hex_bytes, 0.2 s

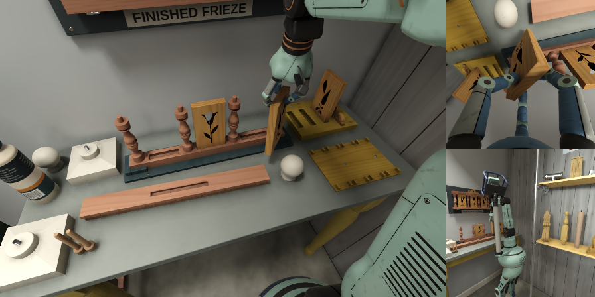R 157 334 469, 5 98 19, -89 -4 46, 36, tips 0 -12 146, 26 20 147, -26 20 147. Base. Head -17 49. Camera 560, 0 75 66, 100 0 0

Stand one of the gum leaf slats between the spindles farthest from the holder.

9AD9B37CC8367EA96FDA6800800800800800800800800800800800800800800
